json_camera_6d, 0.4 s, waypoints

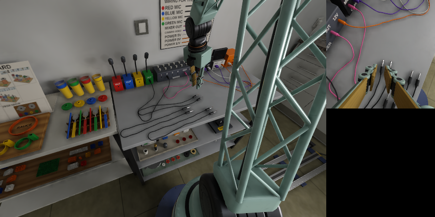R 210 -157 823, 18 59 79, 64 54 -55, 25. Base. Head -22 47. Camera 607, 0 -68 -74
{"arm": {"position": [0.210, -0.157, 0.823], "rotation": [0.748, -0.603, 0.277, 0.639, 0.540, -0.549], "gripper": 0.025}, "base": [0.000, 0.000, 0.000], "head": [-0.382, 0.828]}

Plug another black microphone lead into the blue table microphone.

{"arm": {"position": [0.217, -0.153, 0.820], "rotation": [0.771, -0.587, 0.248, 0.605, 0.552, -0.574], "gripper": 0.025}, "base": [0.000, 0.000, 0.000], "head": [-0.382, 0.828]}
